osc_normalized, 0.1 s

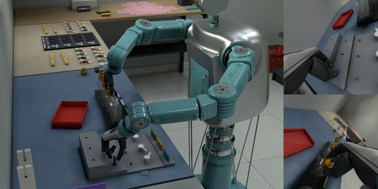R 552 -36 130, 0 0 -100, -3 -100 0, 32, tips 15 23 124, 25 70 126, 7 70 126. L 630 363 59, 0 0 -100, -77 64 0, 7, tips 15 -31 124, 15 -63 125, 7 -43 74. Base. Camera 861 1461 839, -26 -86 -43, -96 29 0

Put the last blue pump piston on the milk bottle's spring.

[-0.001, -0.004, -0.002, 0.000, 0.000, 0.069, 0.19, 0.000, -0.017, 0.000, 0.000, 0.017, 0.000, 0.000, 0.022, 0.000, 0.000, 0.000, 0.000, 0.000, 0.000, 0.000, 0.84, 0.000, 0.000, 0.000, 0.000, 0.000, 0.000, 0.000, 0.000, 0.000, 0.000, 0.000, 0.000]
